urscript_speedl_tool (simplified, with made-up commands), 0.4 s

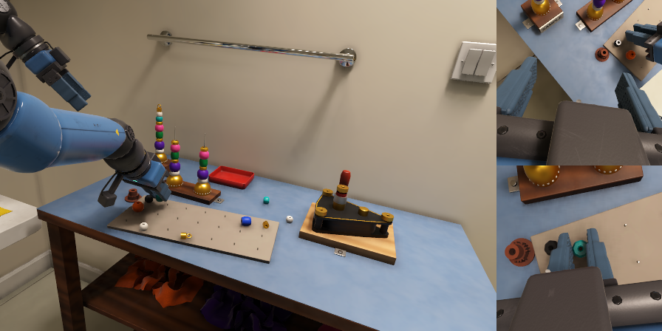R -180 353 681, 24 77 60, 93 0 -37, 19. L -390 160 759, 60 77 23, 36 0 -93, 94. Camera 399, 3 36 93, 100 -10 0

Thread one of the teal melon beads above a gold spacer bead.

right: speedl(in_tool([0.178, -0.022, -0.098, 0.00, 0.00, 0.00]), a=5)
right: rq_move(255)
left: speedl(in_tool([0.000, 0.000, 0.000, 0.00, 0.00, 0.00]), a=5)
left: rq_move(0)
